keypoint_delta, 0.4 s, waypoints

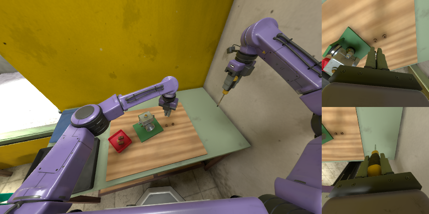R 327 312 422, 0 100 -1, 93 0 37, 30. L 40 501 403, 0 100 0, 93 0 -37, 8. Base. Camera 639, 0 74 67, 100 0 0

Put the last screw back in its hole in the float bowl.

R500499500527500510472500489 L477451492494500513507500484
